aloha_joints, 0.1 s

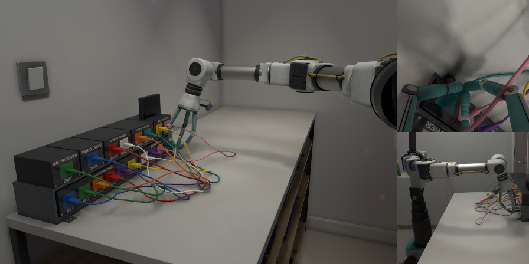R joints 96 61 -87 59 -83 76 70, 708 -478 44, 27 13 -96, -28 96 5, 2, tips 0 -6 198, 6 4 199, -5 8 198. Torso joints 248. Base. Camera 199 548 393, 37 -89 -25, -93 -38 -1
[1.679, 1.073, -1.522, 1.022, -1.453, 1.323, 1.224, 0.01, 0.000, -0.006, 0.198, 0.006, 0.004, 0.199, -0.005, 0.008, 0.198, 0.248, 0.000, 0.000, 0.000]

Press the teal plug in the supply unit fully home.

[1.676, 1.089, -1.517, 1.049, -1.451, 1.304, 1.260, 0.10, 0.000, -0.016, 0.200, 0.013, 0.007, 0.199, -0.014, 0.006, 0.200, 0.248, 0.000, 0.000, 0.000]
